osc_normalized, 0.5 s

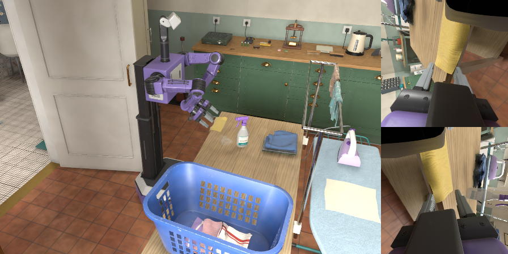R 381 -14 834, 82 1 -57, 57 0 82, 52. L 382 122 833, 82 1 -57, -57 0 -82, 52. Base. Camera 936 -1914 2032, -29 80 -53, 94 34 -1

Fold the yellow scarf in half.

[-0.002, 0.001, 0.000, 0.000, 0.000, 0.000, -0.10, -0.006, -0.002, -0.001, 0.000, 0.000, 0.000, -0.10, 0.000, 0.000, 0.000]
